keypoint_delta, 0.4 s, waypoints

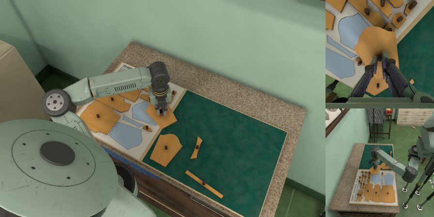R -25 956 616, 1 100 0, 98 -1 18, 11. Base. Camera 1042, -1 84 55, 100 2 0

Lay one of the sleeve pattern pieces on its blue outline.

R438510529513500493484500506 B500500500
